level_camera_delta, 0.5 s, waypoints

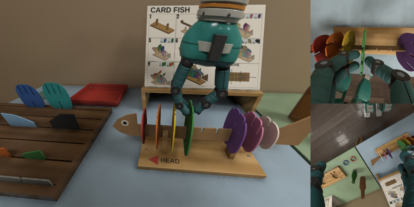R 276 -202 -15, 0 100 0, -85 0 53, 126, tips 0 -75 146, 12 74 147, -12 74 147. L 76 142 217, -8 100 2, 99 8 -13, 8, tips 0 13 146, 12 -12 147, -12 -12 147. Base. Head 32 32. Camera 283, 0 53 85, 100 0 0

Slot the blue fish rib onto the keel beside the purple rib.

R500500500 L500494500500500500502t500501500i500500500m500500500 B500500500 E499500
